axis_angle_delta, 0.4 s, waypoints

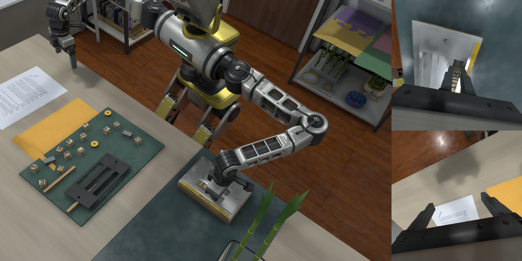R 350 -400 121, 0 0 -100, 3 100 0, 110. L 302 417 56, -6 -1 -100, 99 14 -6, 17. Base. Camera 846 677 1075, -52 -38 -77, -70 70 13

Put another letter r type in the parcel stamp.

right position: 0.0 0.0 0.0
left position: -0.1 -0.1 -0.2; rotation: 0.09 -1.00 0.01 3.6; gripper: 1.3
base: 0.0 0.0 0.0
